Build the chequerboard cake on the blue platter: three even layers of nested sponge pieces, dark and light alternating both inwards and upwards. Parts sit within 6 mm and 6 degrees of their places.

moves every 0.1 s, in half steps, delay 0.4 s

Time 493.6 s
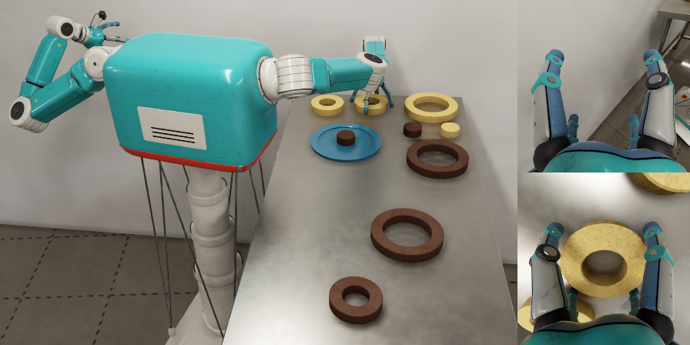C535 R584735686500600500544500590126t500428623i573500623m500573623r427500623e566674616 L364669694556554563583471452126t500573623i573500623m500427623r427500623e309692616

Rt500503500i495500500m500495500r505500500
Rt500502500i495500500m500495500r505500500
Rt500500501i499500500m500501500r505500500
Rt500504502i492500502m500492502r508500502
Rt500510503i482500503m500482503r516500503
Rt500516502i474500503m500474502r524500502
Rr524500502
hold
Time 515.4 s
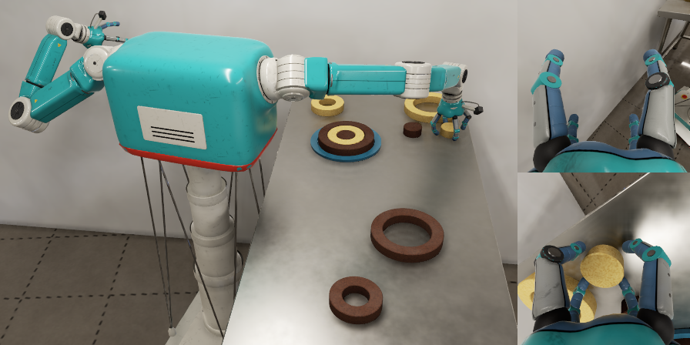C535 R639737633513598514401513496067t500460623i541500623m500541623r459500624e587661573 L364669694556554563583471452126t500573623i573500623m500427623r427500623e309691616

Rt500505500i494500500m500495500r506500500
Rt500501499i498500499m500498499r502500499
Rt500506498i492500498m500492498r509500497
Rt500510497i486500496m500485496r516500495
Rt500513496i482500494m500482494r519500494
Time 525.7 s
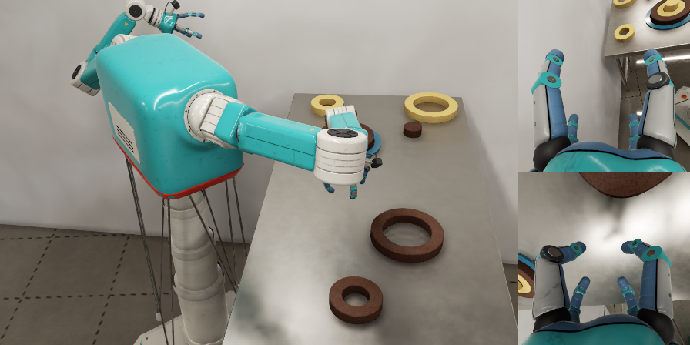C535 R540716535511598514403514482068t500459623i541500623m500541623r459500623e522643458 L433669704583554514534471410126t500573623i573500623m500427623r427500623e341691678

R501498502 B496486478
R501498502
R502498504 L498498501
L496498502500498500500
R497496499
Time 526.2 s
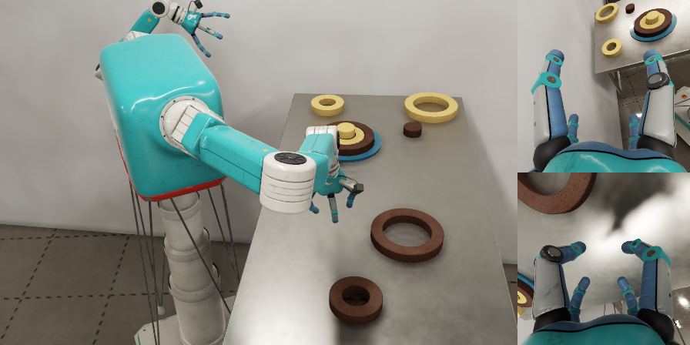C535 R529716515514598512401514499068t500459623i541500623m500541623r459500623e498643442 L452669699584554500518471406126t500573623i573500623m500427623r427500623e357691689

hold
hold
hold
hold
R498498496t500499500i501500500m500501500r499500500 B500500500
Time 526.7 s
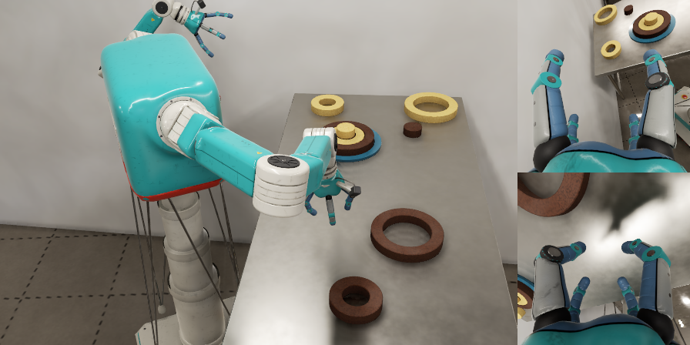C535 R528716513514598512401514501068t500459623i541500623m500541623r459500623e496644441 L454669699584554499517471406126t500573623i573500623m500427623r427500623e359692690

R501500481499502498500t500491500i509500500m500510500r491500500
R506502460495504496500t500482500i518500500m500518500r482500500
R505504434487506489500t500476500i524500500m500525500r476500500
R508504414481508483500t500478500i523500500m500522500r477500500
R510506401480508484500t500486500i517500499m500517499r483500499
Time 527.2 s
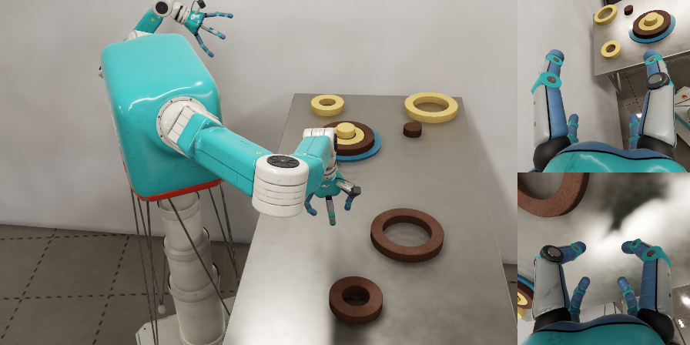C535 R528716513514598512401514501068t500459623i541500623m500541623r459500623e496644441 L454669699584554499517471406126t500573623i573500623m500427623r427500623e360692691

R513508395482508487500
R514508392488508495500t500496500
R512508393493508504500t500498500m500501500
R512508405501508518500
R512506423506506528500
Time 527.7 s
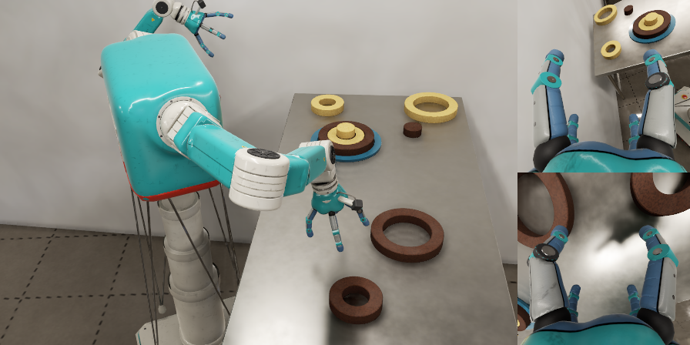C535 R531718494524597499403524505125t500430623i570500623m500569623r430500623e486635437 L454669699584554499517471406126t500573623i573500623m500427623r427500623e360692691

R513508436510504531500
R510510447513504527500
R506512460510502518500
R504514473505502509500
R501508486
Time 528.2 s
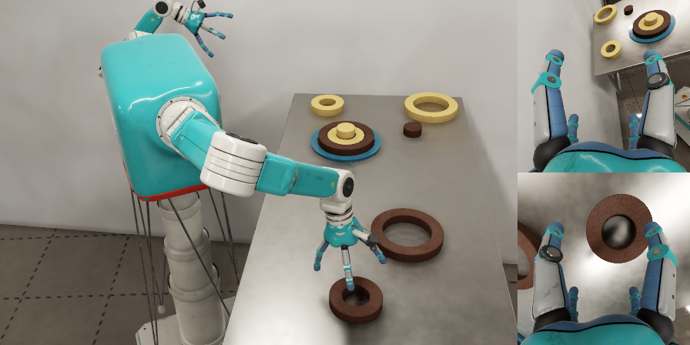C535 R534721468515599494402515510126t500427623i573500623m500573623r427500623e477627436 L454669699584554499517471406126t500573623i573500623m500427623r427500623e359692690

R500502496
hold
hold
hold
hold
